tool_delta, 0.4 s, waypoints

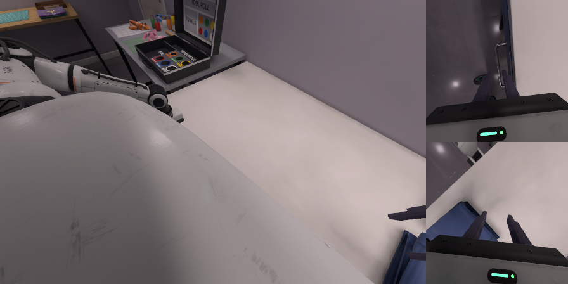R 422 365 11, 0 100 0, 13 0 99, 60. L -186 561 397, 0 100 0, 79 0 61, 31. Base. Head 45 55. Camera 1357, 0 82 57, 100 0 0

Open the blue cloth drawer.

R500500500 L503505575500500500500 B500500500
